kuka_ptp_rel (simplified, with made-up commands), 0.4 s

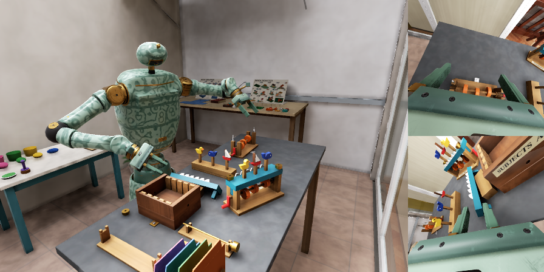R joints 21 69 -31 121 47 -25 -109, 531 -265 84, 75 47 -46, 14 -80 -59, 31. L joints 74 65 -52 124 78 -101 -87, 571 326 220, 70 11 -71, 17 -99 2, 110. Torso joints 233. Base. Camera 1288 -758 503, -68 67 -31, 71 70 -4

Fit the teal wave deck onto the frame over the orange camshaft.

R: PTP_REL {A1 -4.75, A2 -4.65, A3 3.67, A4 -0.01, A5 -7.45, A6 2.61, A7 0.78}
